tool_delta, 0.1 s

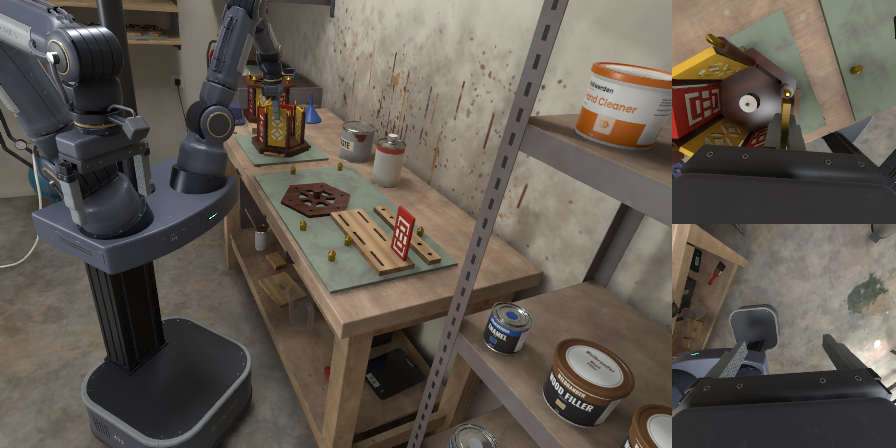R -322 359 614, 0 100 0, -46 0 -89, 110. L -170 504 1593, 14 99 -1, -9 0 -100, 7. Base. Camera 1546, 5 51 86, 100 -10 0

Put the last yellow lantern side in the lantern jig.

R500500500 L499500505500500501493 B500500500
